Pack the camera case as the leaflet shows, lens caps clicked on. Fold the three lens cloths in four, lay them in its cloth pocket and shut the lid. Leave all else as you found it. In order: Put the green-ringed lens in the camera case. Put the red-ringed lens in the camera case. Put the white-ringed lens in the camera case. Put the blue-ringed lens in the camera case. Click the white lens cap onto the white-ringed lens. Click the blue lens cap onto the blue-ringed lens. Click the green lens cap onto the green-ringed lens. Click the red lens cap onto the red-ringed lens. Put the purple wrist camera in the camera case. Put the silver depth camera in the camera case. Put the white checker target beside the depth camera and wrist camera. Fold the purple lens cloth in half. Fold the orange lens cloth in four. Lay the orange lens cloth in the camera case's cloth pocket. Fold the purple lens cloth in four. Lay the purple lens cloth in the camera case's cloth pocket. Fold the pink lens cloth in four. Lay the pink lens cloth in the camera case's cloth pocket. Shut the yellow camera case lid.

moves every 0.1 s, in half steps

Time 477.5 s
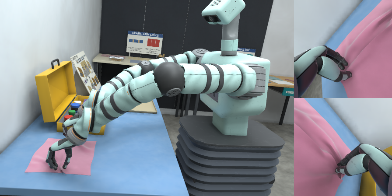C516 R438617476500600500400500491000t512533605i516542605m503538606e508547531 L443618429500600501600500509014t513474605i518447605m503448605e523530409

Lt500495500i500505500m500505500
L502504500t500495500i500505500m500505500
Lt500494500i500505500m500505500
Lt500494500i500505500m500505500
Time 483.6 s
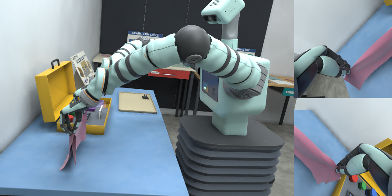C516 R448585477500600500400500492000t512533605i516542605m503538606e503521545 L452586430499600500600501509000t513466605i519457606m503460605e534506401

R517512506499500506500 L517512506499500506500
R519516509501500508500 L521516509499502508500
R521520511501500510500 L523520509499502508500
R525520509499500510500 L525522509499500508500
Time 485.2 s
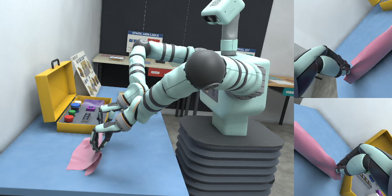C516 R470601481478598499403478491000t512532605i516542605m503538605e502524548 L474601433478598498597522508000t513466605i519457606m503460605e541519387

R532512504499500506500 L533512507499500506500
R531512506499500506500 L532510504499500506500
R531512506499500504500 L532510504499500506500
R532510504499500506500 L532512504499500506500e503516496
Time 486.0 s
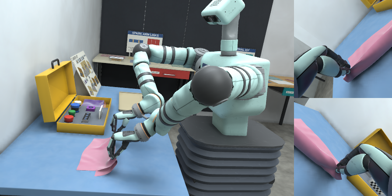C516 R484607482469595498405469491000t512532605i516542605m503538605e502529543 L488607435469595497595531508000t513466605i519457606m503460605e545527383

R534506505499500506500e499540504 L534506505499500506500
R533506507499500508500i501489496e499546510 L534506505499500506500
R533506507499500508500e501552508 L533506507499500506500
R534508505499500506500e503554508 L533506507499500506500
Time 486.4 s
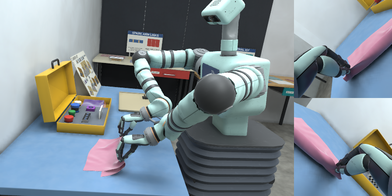C516 R490609483465594497407465491000t513532606i518541605m503538606e502538545 L494608435465594497593535508000t513466605i519457606m503460605e547531381

R534508505499500506500e507556509 L534506505499500506500
R534506505499500508500e509556507 L534506505499500508500
R534508505499500508500e512568514 L534506505499500508500
R534508505499500506500e519582521 L534508505499500506500
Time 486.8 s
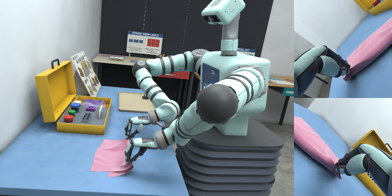C516 R498611483460591497409459492000t514532605i520541605m503538605e504552547 L502611436460591497591540508000t513466605i519457606m503460605e549536380

R534506505499500506500e525582524 L532506504499500506500
R533506507499500508500e528576518 L534506505499502506500
R533508507499500508500e530570514 L534506505499500506500
R530506504499500506500e529556510 L530506504499500506500e519534493
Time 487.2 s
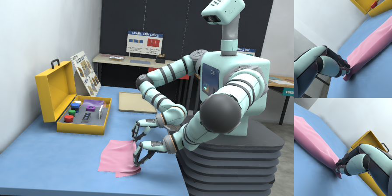C516 R504612484456590497411456492000t514532605i520541605m503538605e510569551 L508612436456590496589544507000t513466605i519457606m503460605e551542378

R526504504499500506500e525542507 L524504505499500506500e521532493
R520504503e519532507 L518502502e513520496
R514502504499500504500e514522504 L512500504500500502500
Re506510503 L506500503
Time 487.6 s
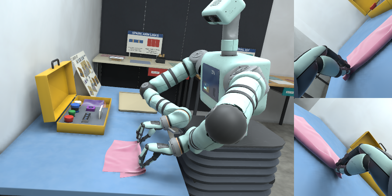C516 R509614484452588497412452492000t514532605i520541605m503538605e515577553 L513614437453588496588547508000t513466605i519457606m503460605e555547377

L504498503
hold
hold
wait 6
R500494502498500498500 L498492502
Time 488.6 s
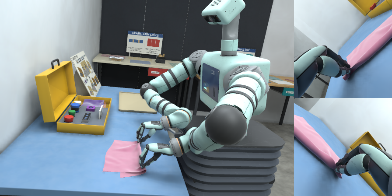C516 R509614484452588497413452492000t514532605i520541605m503538605e516578553 L513614437453588496588547507000t513466605i519457606m503460605e555547377

R498488502499500496500e497498506 L496488501501500496500
R494484501501500494500e499498508 L494484501499500492500
R492480501501500492500e495494507 L492480501499500492500
R490474501500500488500e493492509 L488474502501500490500
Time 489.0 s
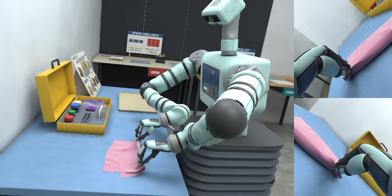C516 R507612484456590497411456492000t514532605i520541605m503538605e515577555 L512611437456590496590544507000t513466605i519457606m503460605e554543377

R486470500500500486500e491486509 L486470502502500486500
R486468500500500486500e487478506 L484468500502500486500
R486468500500500488500 L484468500500500486500
R486468500502500486500 L486470502500500486500
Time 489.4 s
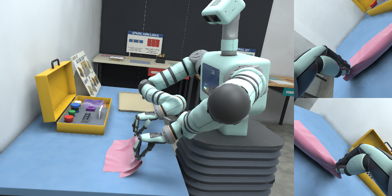C516 R504605484467594497406467492000t514533605i520541605m503538605e513574556 L508605436467594497594533508000t513466605i519457606m503460605e554533376

R486468500502500486500 L486470502502500486500e495454505
R488470500500500486500 L486468500502500486500
R490468503500500486500 L488466500500500486500
R492466503502500488500 L492466503500500488500
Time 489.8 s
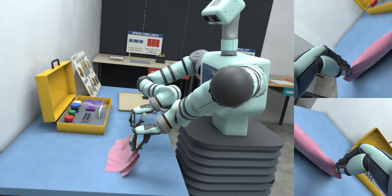C516 R501599484478597498403478492000t514533605i520541605m503538605e510570557 L505599436477597498597523508000t513466605i519457606m503460605e554523377

R496468501502500488500e488478498 L495468503502500488500
R500468500502500488500 L500468502502500488500
R504466501501500490500 L502466502502500488500
R506466503499500490500e484460498 L504466503501500490500
